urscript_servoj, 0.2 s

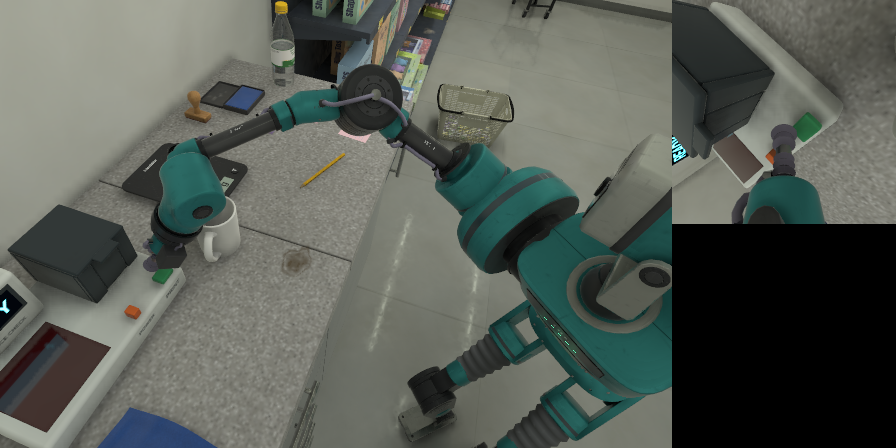R joints -15 140 23 64 -57 47 93, 631 -370 82, 51 -16 -85, -86 -8 -50, 40. Torso joints 319. Camera 558 69 627, -33 -56 -76, -90 44 7
servoj([-0.2608, 2.4416, 0.4000, 1.1257, -0.9973, 0.8119, 1.6296])
rq_move(0)
set_torso([0.319])

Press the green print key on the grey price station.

servoj([-0.2529, 2.4324, 0.3989, 1.1525, -1.0170, 0.8029, 1.6516])
